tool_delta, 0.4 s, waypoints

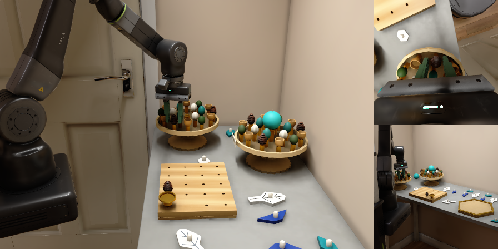R -47 430 1081, 0 100 0, -97 0 23, 33. Base. Camera 559, 0 39 92, 100 1 0

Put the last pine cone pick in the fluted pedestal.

R514498461500498500500 B500500500
